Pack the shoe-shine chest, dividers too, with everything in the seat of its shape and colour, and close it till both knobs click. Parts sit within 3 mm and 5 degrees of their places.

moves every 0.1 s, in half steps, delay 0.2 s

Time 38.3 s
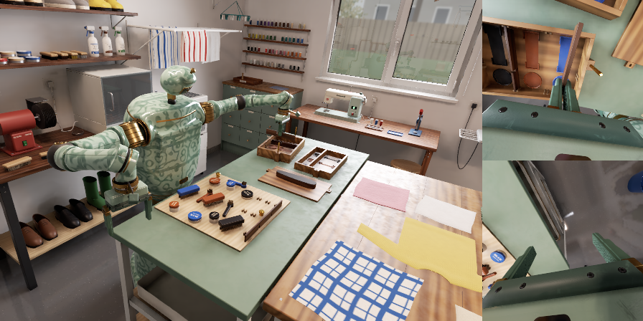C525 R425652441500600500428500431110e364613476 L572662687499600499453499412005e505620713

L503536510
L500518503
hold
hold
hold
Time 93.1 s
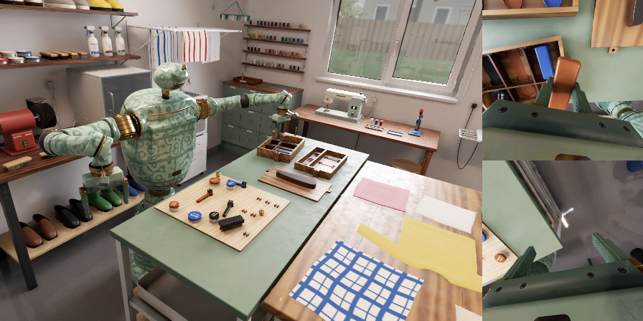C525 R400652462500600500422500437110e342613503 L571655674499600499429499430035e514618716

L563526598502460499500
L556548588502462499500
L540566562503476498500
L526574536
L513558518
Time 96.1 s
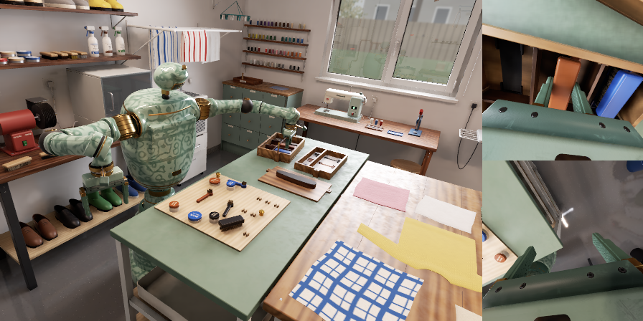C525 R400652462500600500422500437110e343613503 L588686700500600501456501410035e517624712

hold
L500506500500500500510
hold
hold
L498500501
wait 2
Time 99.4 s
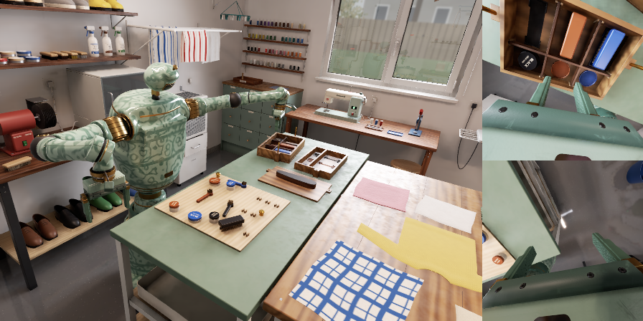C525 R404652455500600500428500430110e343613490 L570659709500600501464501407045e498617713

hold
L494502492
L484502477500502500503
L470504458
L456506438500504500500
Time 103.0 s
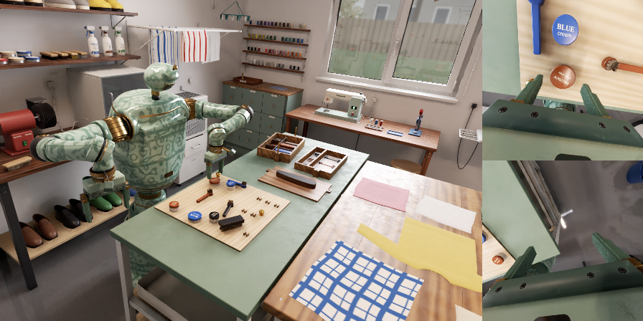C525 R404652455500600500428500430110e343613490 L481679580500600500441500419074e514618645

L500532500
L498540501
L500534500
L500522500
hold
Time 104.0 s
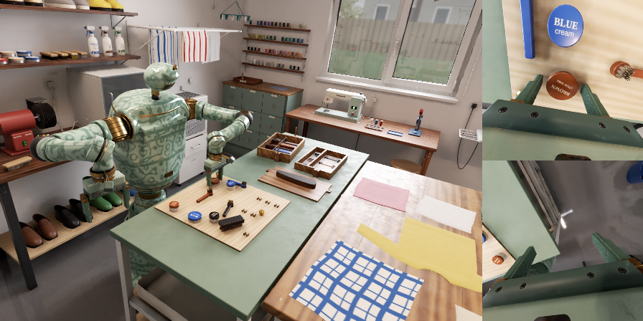C525 R404652455500600500428500430110e343613490 L481689580500600500441500419074e514625644

L498498501
hold
hold
L501486502
L503470505
L511452519
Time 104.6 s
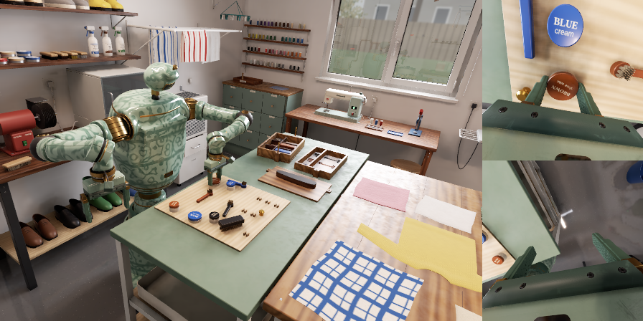C525 R404652455500600500428500430110e343613490 L481689580500600500441500420054e514625644

L524442540500498500500
L543452570500496500500
L558470594500496500500e509492612
L567484607501496502500
L570496608503496500500
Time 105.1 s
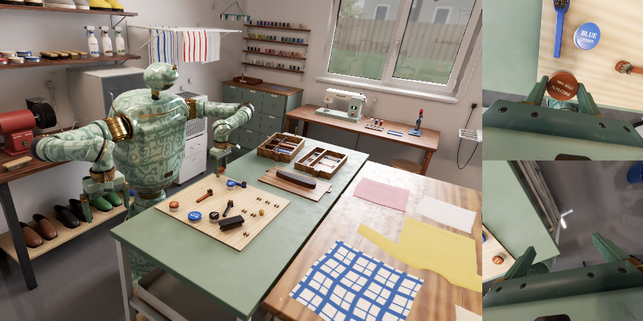C525 R404652455500600500428500430110e343613490 L490676594501600499442499418054e516617663

L570498608502496499500
L567498607502496499500
L568498609503496500500
L570498608503496500500
L571498609502496499500
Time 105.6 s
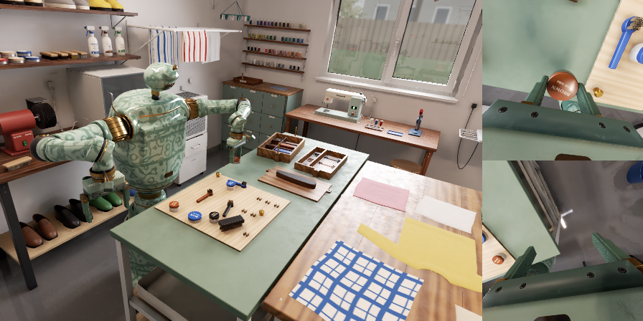C525 R404652455500600500428500430110e343613490 L506675620500600499445499416054e511619690

L569496610502496499500
L568496609502496499500
L570498608502496499500
L570498608502496499500
L570498608502494499500
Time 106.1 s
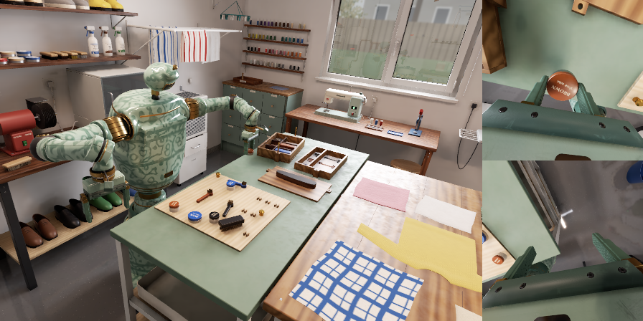C525 R404652455500600500428500430110e343613490 L527675652500600499448499414054e495621717

L571498609
L570498608502496499500
L570498608502496499500
L571498609502496499500
L571496609502496499500
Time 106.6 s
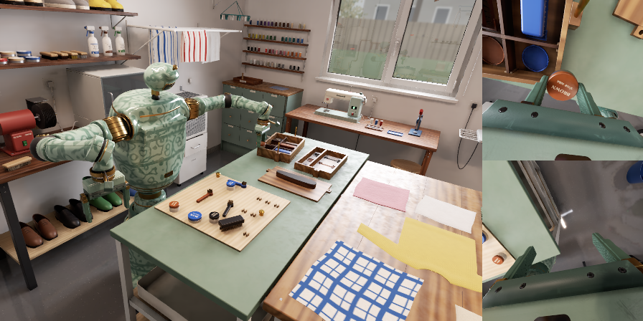C525 R404652455500600500428500430110e343613490 L546674681499600499452499412054e488621724

L569496606502496499500
L560500595502496499500
L550504580
L534508554503498498500
L519510530
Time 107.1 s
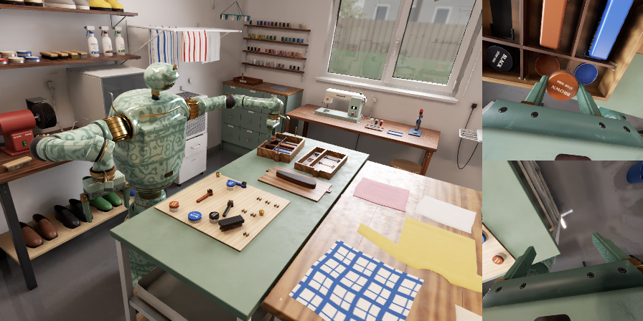C525 R404652455500600500428500430110e343613490 L563674707499600499455498411054e492621720

L509508513
hold
L500500503
hold
hold
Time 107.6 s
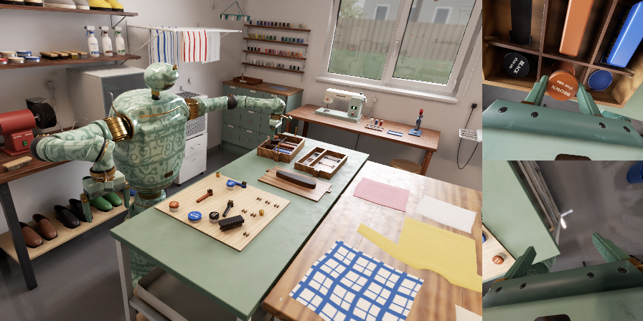C525 R404652455500600500428500430110e343613490 L566676711500600500455500411054e493622719

L500498500500498500500
hold
hold
hold
L502508499
L503520498
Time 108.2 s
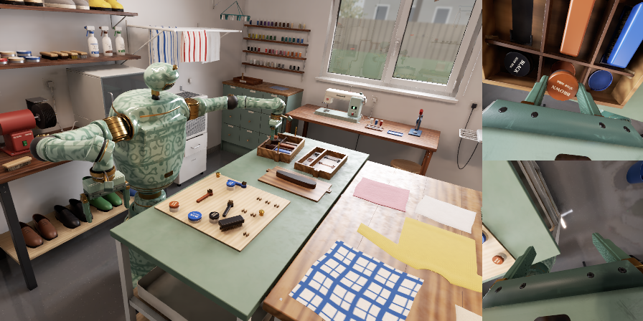C525 R404652455500600500428500430110e343613490 L566676711500600500456500410054e493622719

L502532499501498502500
L500540500
L500540500
L500532500
L500518500
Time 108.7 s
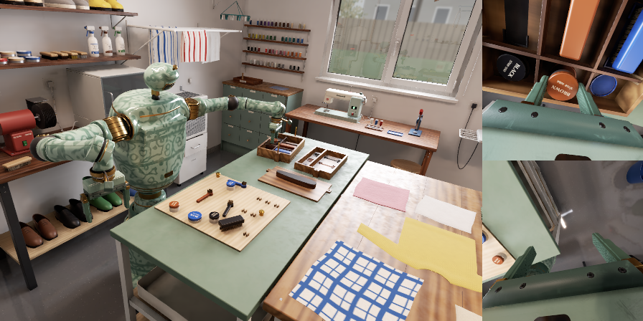C525 R404652455500600500428500430110e343613490 L566682711499600501457500410054e495623718

L498510501
L498508501
L498512501
hold
hold
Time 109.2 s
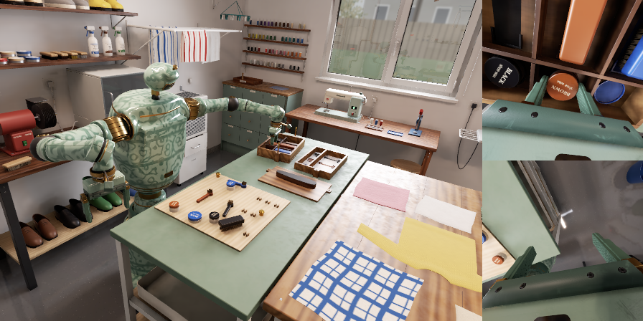C525 R404652455500600500428500430110e343613490 L566688711499600501457500410054e495624717

hold
L500502500500500500511
hold
hold
hold
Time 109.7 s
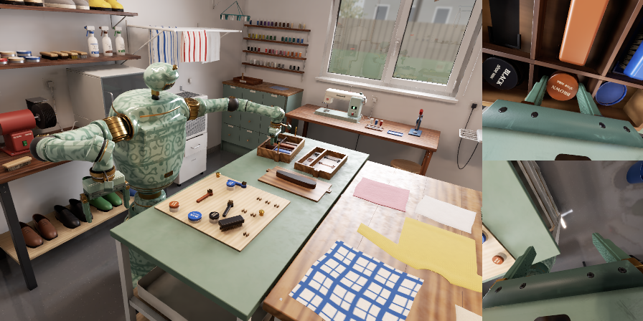C525 R404652455500600500428500430110e343613490 L566689711499600501457500410065e495624717

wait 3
L498488501
L498476501
L498456501
L500438500
L500422500
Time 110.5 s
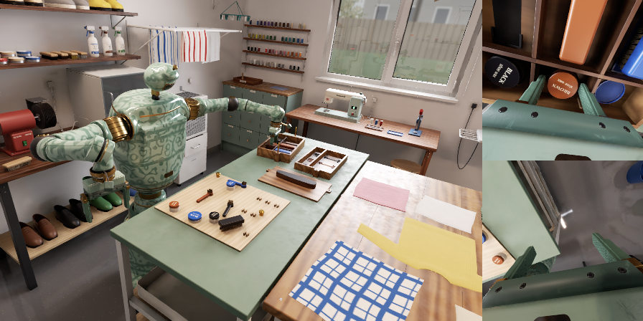C525 R404652455500600500428500430110e343613490 L566687711499600501457500410065e495624718

L500414500
L498418501
L498430501
L499452498
L500470500
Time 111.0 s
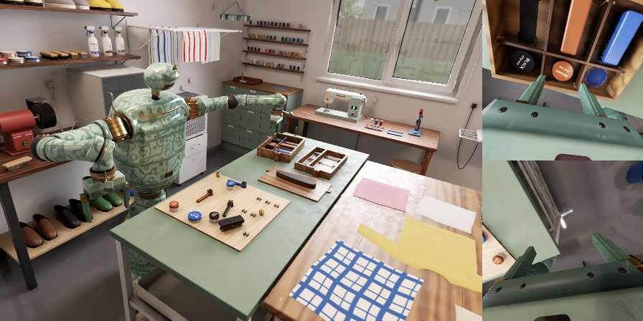C525 R404652455500600500428500430110e343613490 L566665711499600500457500410065e495620717

L498486501
hold
hold
B500499500
B503494500
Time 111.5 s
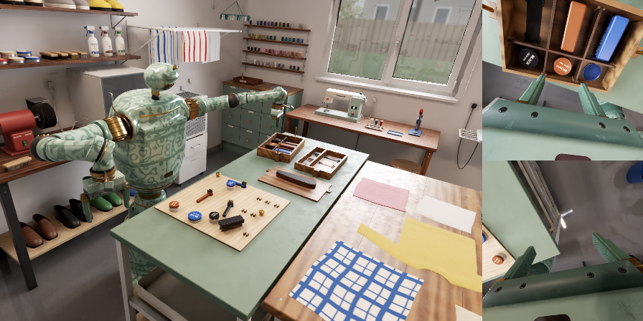C525 R404652455500600500428500430110e343613490 L566659711499600501457500410065e496619716

B508486500
B513476500
B518467500
L499496496 B522461500
B524456500
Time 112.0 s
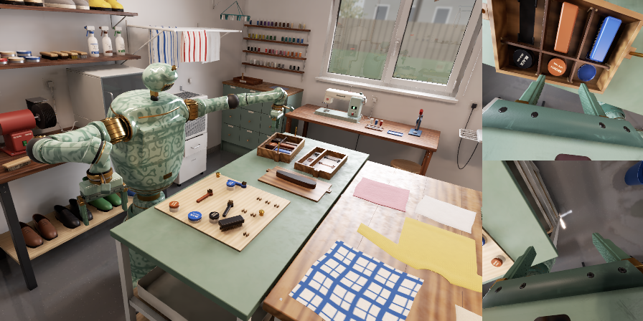C525 R403652446500600500428500430110e342613479 L565659702499600500457500410065e495619705

B525455500
B525455500
B523459500
B520465500
B515472500
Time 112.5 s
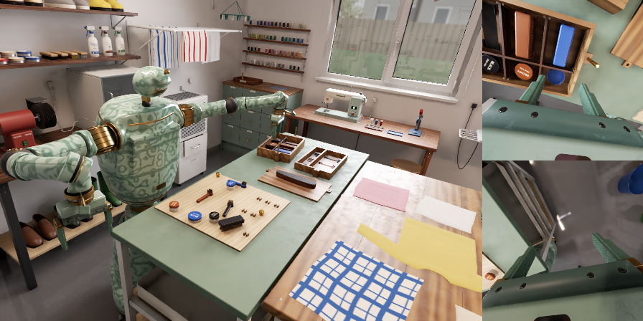C525 R401652421500600500428500430110e340613457 L563659677499600501457500410065e493619683

B510481500
B505491500
hold
hold
hold
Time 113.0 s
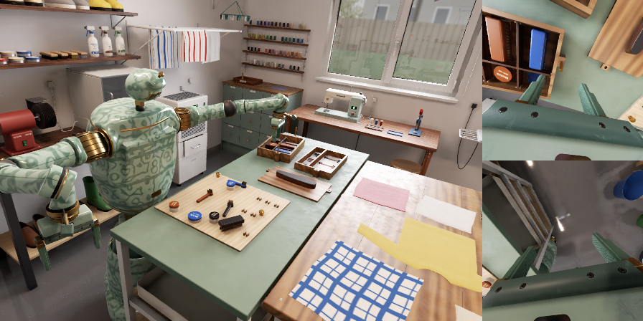C525 R400652406500600500428500430110e339613442 L562659662499600501457500410065e492619668

hold
hold
hold
L493500490
L485502476
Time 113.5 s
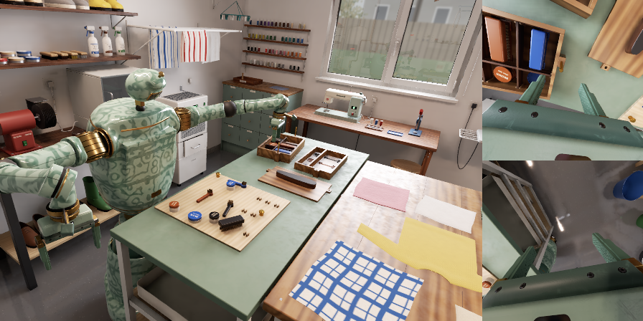C525 R400652407500600500428500430110e339613442 L562659663499600501457500410065e492619668

L471504457
L459506436
L447508415
L437510402
L433512396
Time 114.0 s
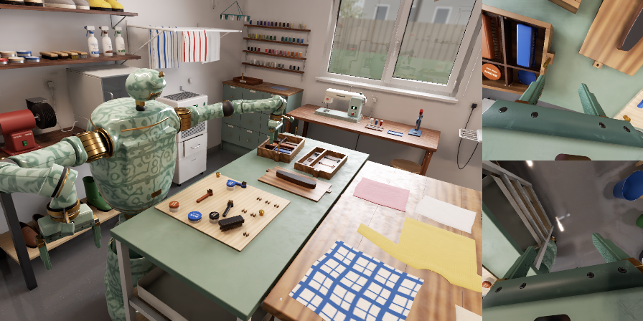C525 R400652407500600500428500430110e339613442 L555660651500600501457501410065e487620673

L434512395498500501503
L435510396
L435510396
L434512395
L434512395
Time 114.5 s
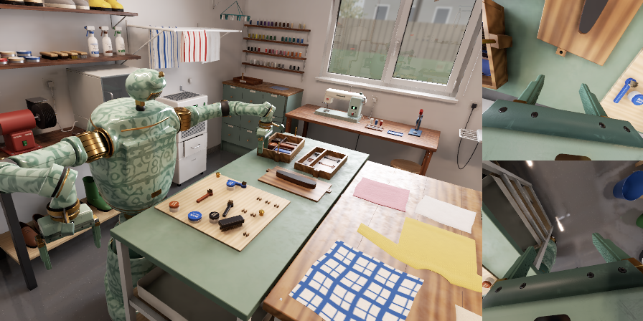C525 R400652407500600500428500430110e339613442 L539663626500600501457501410068e486620674

L434510395e540496456
L434510395e543496450
L436510393498502501500
L436512393
L435510396
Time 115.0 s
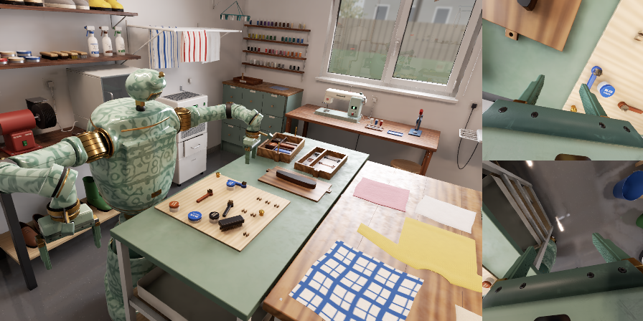C525 R400652407500600500428500430110e339613442 L520667594500600501457501410068e498620660

L434510395498500501503
L437510395
L436510393
L436510393
L433510393
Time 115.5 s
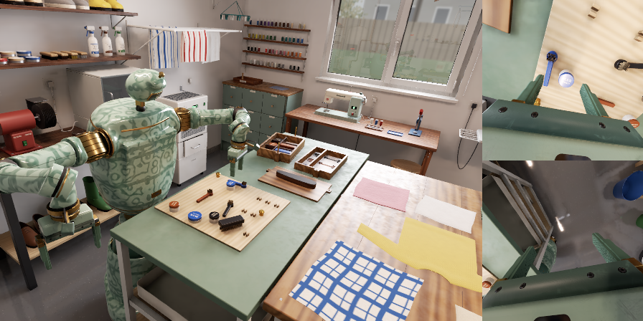C525 R400652407500600500428500430110e339613442 L503670566500600501456501410071e510620635

L433510393e507504377
L436510393e497508379
L436512393e487506379
L436512393497502500503e478504383
L434510395e467506386
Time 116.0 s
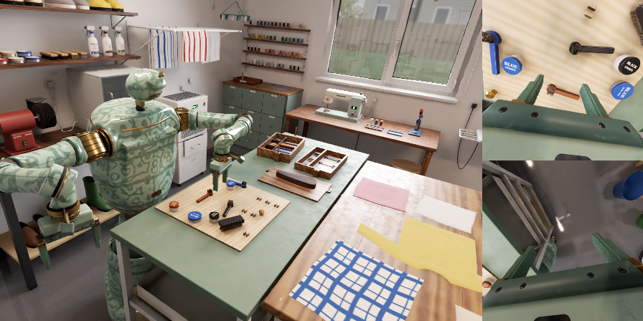C525 R400652407500600500428500430110e339613442 L485673537500600501456501410071e511620602

L437510398e459508391
L444512408e457510405
L452514423e459512426
L468516449e471514452
L484516474e484514474
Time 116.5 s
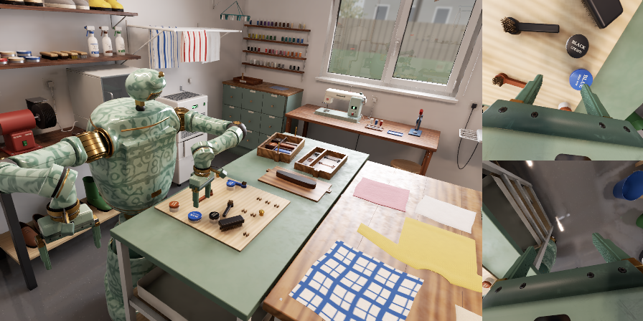C525 R400652407500600500428500430110e339613442 L469677511500600501455501410074e500621574

L495510489
hold
hold
hold
hold
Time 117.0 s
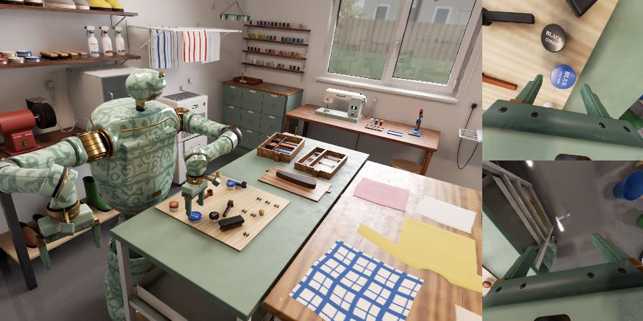C525 R400652407500600500428500430110e339613442 L466679506500600500456500410074e498623571

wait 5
L500508500
L500520500
L497532500
L497538500
L498532501
